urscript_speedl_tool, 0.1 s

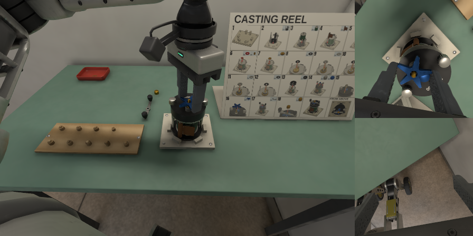R 465 128 121, 0 100 0, 93 0 -37, 110. L 27 212 269, 0 100 0, -49 0 87, 47. Base. Head 22 45. Camera 1203, 0 71 70, 100 0 0

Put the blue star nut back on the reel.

speedl(in_tool([0.000, 0.000, 0.000, 0.00, 0.00, 0.00]), a=5) # right
rq_move(0) # right
speedl(in_tool([0.000, 0.000, 0.000, 0.00, -0.01, 2.20]), a=5) # left
rq_move(168) # left
set_base([0.000, 0.000, 0.00])
set_head([0.00, 0.00])
